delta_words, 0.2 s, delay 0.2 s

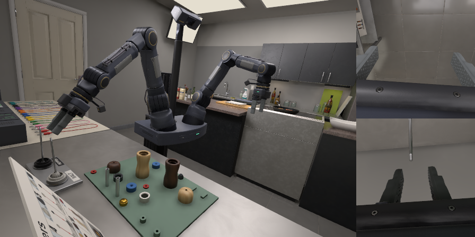R -385 220 551, -40 77 -50, 78 0 -63, 36. L 462 152 964, 0 100 0, 71 0 71, 110. Base. Camera 1291, 3 25 97, 99 -11 0

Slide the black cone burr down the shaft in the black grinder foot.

R right 81 up 22 near 9 tipaway 0 open 3 L right 0 tipaway 0 B500500500
